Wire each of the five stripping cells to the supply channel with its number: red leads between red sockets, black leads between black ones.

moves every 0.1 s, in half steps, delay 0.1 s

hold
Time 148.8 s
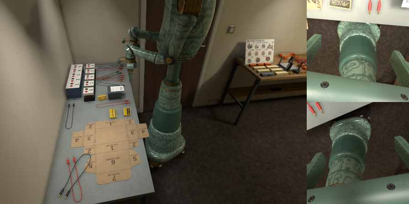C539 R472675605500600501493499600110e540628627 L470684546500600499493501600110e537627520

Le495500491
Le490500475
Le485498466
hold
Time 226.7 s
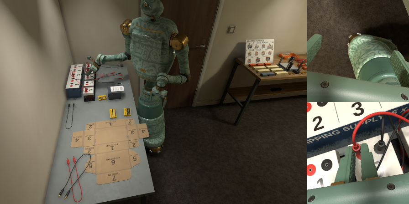C539 R360728620431572494490499599011e454697669 L523730526490598483416500554110e581697580

R500512503
R500510500
R500510500
hold
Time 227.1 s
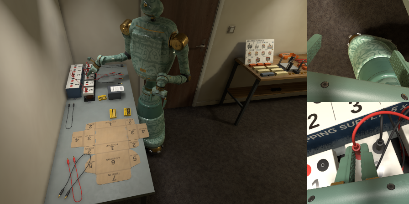C539 R360730621431572494490499599011e454696670 L523730526490598483416500554110e581697580

hold
hold
R500518500
R500532500
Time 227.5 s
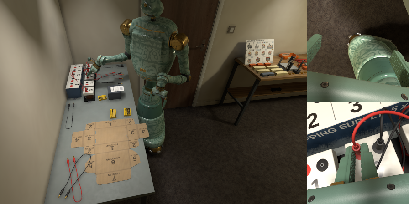C539 R360730621430572494490499599011e454696670 L523730526490598483416500554110e581697580

R500536500
R500536500
hold
hold
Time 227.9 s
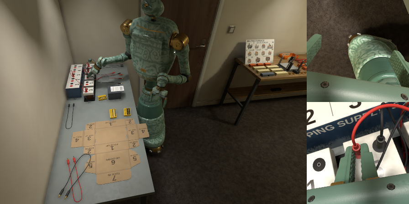C539 R360733621429570494490499599011e454696670 L523730526490598483416500554110e581697580

R500518500
R500510500
R500504500
R500500500
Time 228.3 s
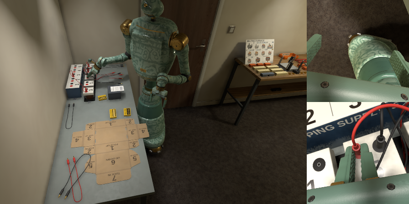C539 R360733621429570494490499599011e455696670 L523730526490598483416500554110e581697580

hold
hold
R500500500500500500522
hold
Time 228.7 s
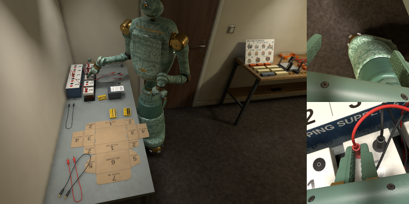C539 R360733621430572494490499599011e454697670 L523730526490598483416500554110e581697580

R500502500
hold
R506496501
R524480504e516496510
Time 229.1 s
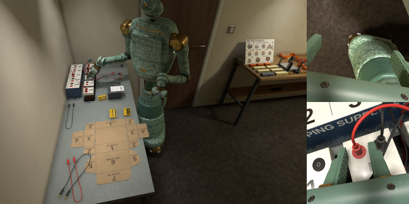C539 R360734621430572494490499599033e454697670 L523730526490598483416500554110e581697580

R546464509500500497500e531494516
R557452523504496486500
R554452541509492472500
R535466556507486458500
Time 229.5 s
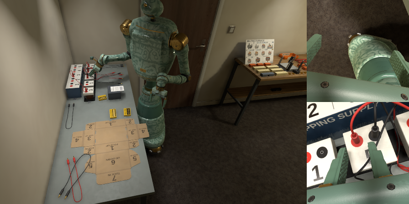C539 R368727623433574494489498599033e459695673 L523730526490598483416500554110e581697580

R518482563505482449500
R516498564504478445500e438484532
R525508562503476443500
R539520564504476445500
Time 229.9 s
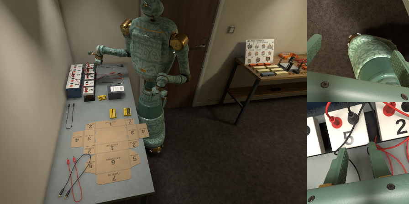C539 R374723635462592491477500597033e453693678 L523730526490598483416500554110e581697580

R549528563508476447500
R553530565515474449500
R550530565521474450500
R547528565528476452500e443450544
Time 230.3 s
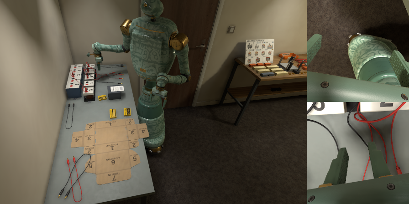C539 R383728648500600494460506592033e444686689 L523730526490598483416500554110e581697580

R546526566533478455500
R544524564536478458500e430438534
R544526567536480458500e424438523
R547538570536482458500
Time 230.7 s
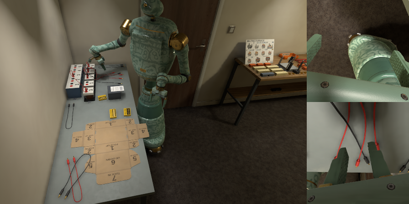C539 R393734661532593518447501585033e431675697 L523730526490598483416500554110e581697580

R547550570534484460500e449482488
R537548555523488468500e468500480
R525536537512494480500
R511520517505496491500
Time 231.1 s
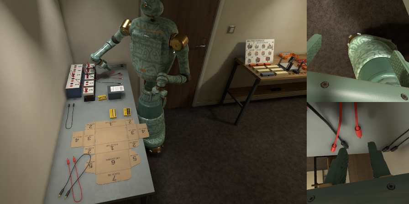C539 R402743675552574543437499578033e420670695 L523730526490598483416500554110e581697580

hold
R500500500
hold
R503502500500502500490
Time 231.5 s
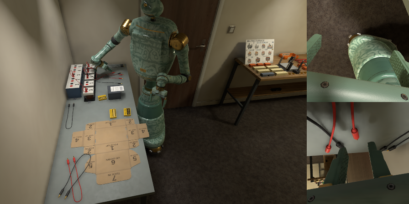C539 R403746677554571545436500577033e420671694 L523730526490598483416500554110e581697580

R512514508498504501500
R523528515498508501500
R525536515500508500500
R520540512500506500500
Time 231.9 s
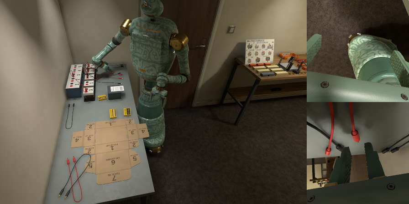C539 R405749679556571543439500579023e423673694 L523730526490598483416500554110e581697580

R509532505
R503520500e514518489
R500508500
hold
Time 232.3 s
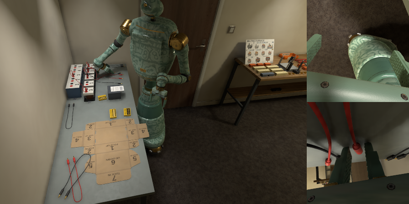C539 R408756681557571542441500581022e427677692 L523730526490598483416500554110e581697580

hold
hold
R500502500499500498478
hold
R502502499498500501500
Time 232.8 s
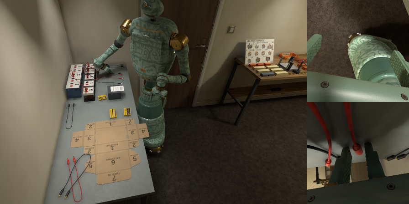C539 R408756681557571542441500580012e427678691 L523730526490598483416500554110e581697580

hold
hold
hold
R497470497497502503500
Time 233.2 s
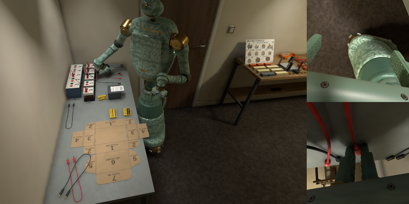C539 R408756681557571542440500580011e427677692 L523730526490598483416500554110e581697580

R486440496496504508500
R457420491496506527500e492444548
R431416481494508543500e500448544
R416416478499508552500e502458534
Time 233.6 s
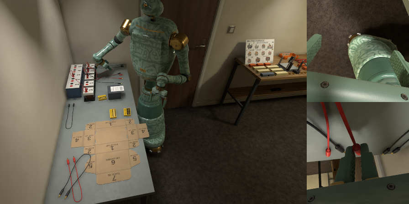C539 R402743679547579538443494582011e426670698 L523730526490598483416500554110e581697580

R411420479505506557500
R410422481505504560500
R407420480502500560500e504486512
R407418477494498559500e514502504
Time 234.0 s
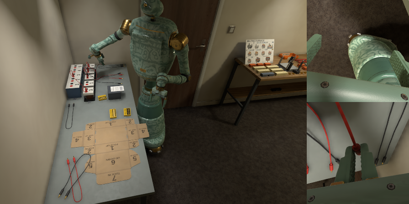C539 R384727675513592538454472584011e426663704 L523730526490598483416500554110e581697580

R405420474485498558500e522516498
R400432468473498553500e522530490
R392446462464498547500e515540477
R382466456457500542500
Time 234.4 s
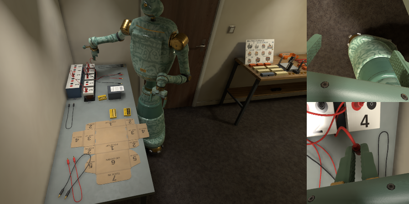C539 R363712669477594525465468588011e429665704 L523730526490598483416500554110e581697580

R376482451455502539500
R372488450453504538500
R374494450456504541500
R388518457463506543500
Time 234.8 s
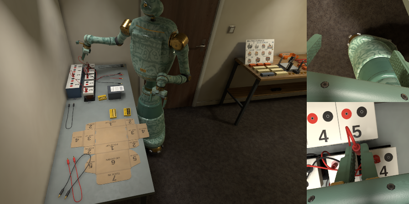C539 R338708659452588496473489596011e427674696 L523730526490598483416500554110e581697580

R408544466471508544500
R444552478482506532500
R478546489492504519500
R497528497
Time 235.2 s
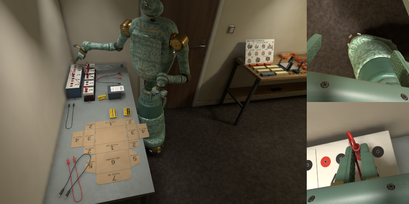C539 R322717654432572485478500598011e427683685 L523730526490598483416500554110e581697580

hold
hold
R500500500
R500502500
R500508500
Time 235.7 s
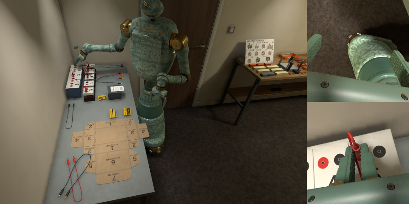C539 R322719653431570485479500598011e429685683 L523730526490598483416500554110e581697580

R500514500
R500516500
R500512500
R502510499
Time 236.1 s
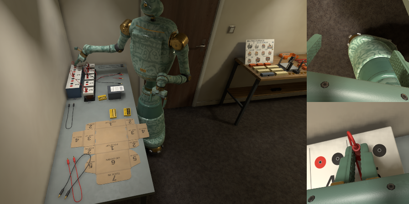C539 R322722653431570485479500598011e429685683 L523730526490598483416500554110e581697580

R502510499
hold
R500504500
hold
hold
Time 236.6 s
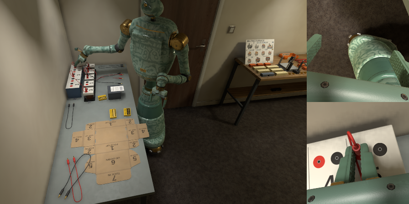C539 R322723653430570485479500598011e429685682 L523730526490598483416500554110e581697580

R500516500
R500528500
R500532500
R500534500
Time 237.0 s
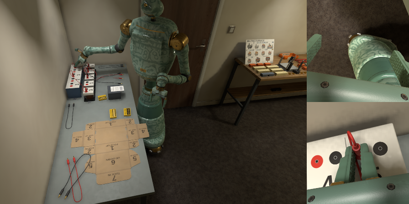C539 R322726653430569485479500598011e430686682 L523730526490598483416500554110e581697580

hold
hold
R500518500
R501508502
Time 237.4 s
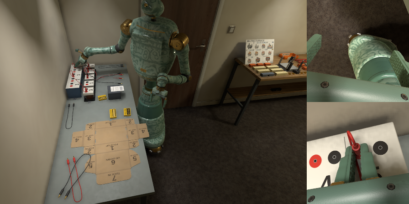C539 R322726653429568485479500598010e430686681 L523730526490598483416500554110e581697580

R501502502
R500498500
hold
hold
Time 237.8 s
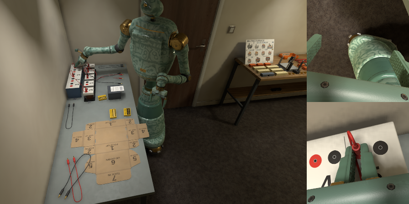C539 R322726653430570485479500598011e430686682 L523730526490598483416500554110e581697580

hold
hold
R503496500
hold
hold
hold
R503498500
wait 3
R500498500
hold
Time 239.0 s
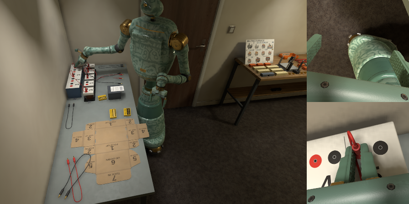C539 R322726653430570485479500598011e430686682 L523730526490598483416500554110e581697580

hold
hold
R501498502500500500521
R503498500
hold
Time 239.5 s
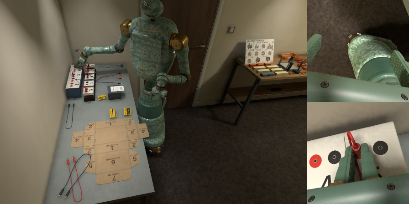C539 R322726653431570485479500598025e429686682 L523730526490598483416500554110e581697580

hold
R506496501
R527480504
R553462508500500497500
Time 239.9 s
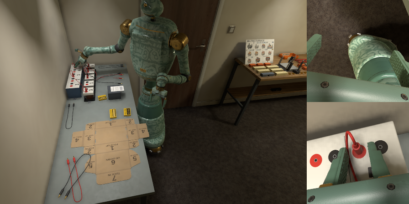C539 R322726653431570485479500598032e430686682 L523730526490598483416500554110e581697580

R583456504501502486500
R603458494500504472500
R609472479500506456500
R607486467503508443500
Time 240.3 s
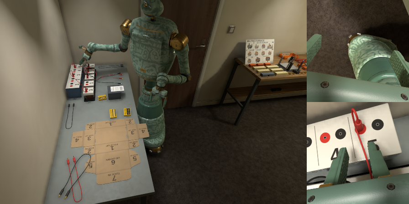C539 R338717654437577486481502598032e439685688 L523730526490598483416500554110e581697580

R606492463505508439500
R610494465505508439500
R616506468505508439500
R619520473504508438500
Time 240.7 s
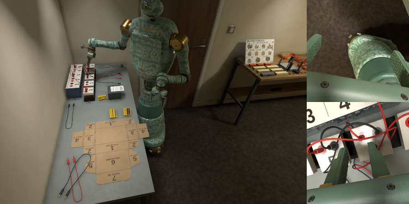C539 R361715646471595491488506599032e434681691 L523730526490598483416500554110e581697580

R621536474505508437500
R622544476504508435500e470468517
R623546477504508438500e477480506
R623544477504510438500e483492498
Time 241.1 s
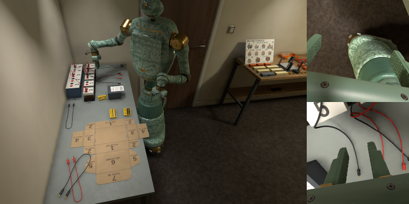C539 R385722641514599494497506600032e427673696 L523730526490598483416500554110e581697580

R622544476504510438500e488502492
R616548475502508442500e496516483
R608562477503508449500e514534473
R593572481501506460500e528546465
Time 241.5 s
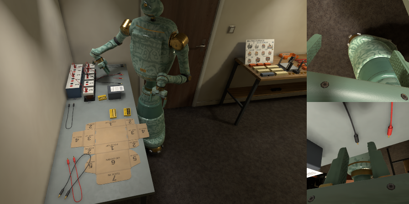C539 R410732636553585495505503600032e425673695 L523730526490598483416500554110e581697580

R568562486501504473500e529542469
R542540489500502484500
R519520495
hold
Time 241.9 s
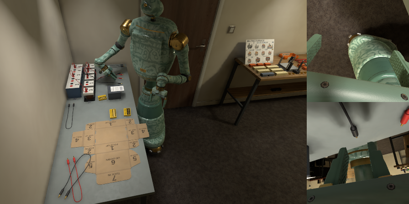C539 R425745633570571494509500600032e430681689 L523730526490598483416500554110e581697580

R501500502500500500500
hold
R504504499500502500490
R516518497500504500500
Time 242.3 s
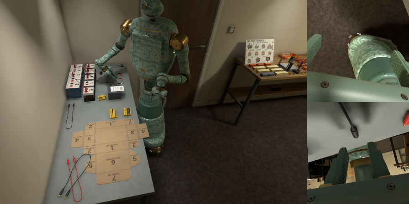C539 R426746633571571493509500600032e430682688 L523730526490598483416500554110e581697580

R529532495500506500500
R532540495
R523542494500504500500e533524481
R510532497e523518481
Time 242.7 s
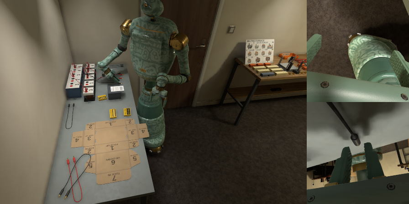C539 R431752632571570491512500599022e436685687 L523730526490598483416500554110e581697580

R503520500
R500508500501500502500
hold
hold
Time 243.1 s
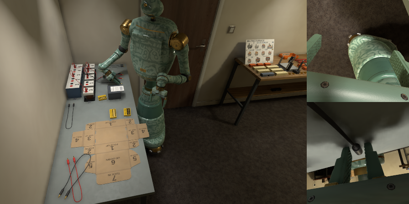C539 R432756631570570491513500599022e439687684 L523730526490598483416500554110e581697580

R500502500500500500478
hold
hold
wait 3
R494470499500500503500
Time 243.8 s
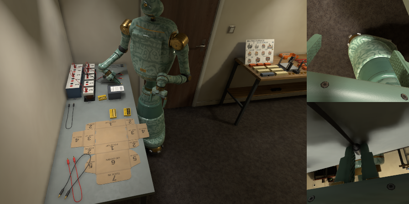C539 R432756631571570491513500599011e438687684 L523730526490598483416500554110e581697580

R482440494500500510500
R450422486501498527500e471468531
R417420477501494546500e462472520
R396424471501492556500e455474511
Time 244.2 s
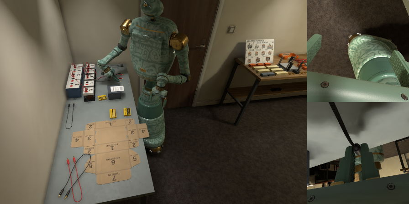C539 R427746630563577492513500599011e435683689 L523730526490598483416500554110e581697580

R391426467501492558500e450476502
R390426468501492561500e449480495
R390424468501494561500e453482489
R388422467501494561500e452484482
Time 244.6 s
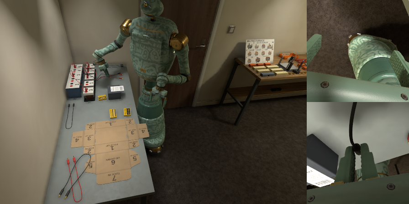C539 R405730624527596495506504600011e425678690 L523730526490598483416500554110e581697580

R385422467501492561500e454486478
R383430466501492561500e459494472
R379442464501494556500e464502465
R373462464501494548500
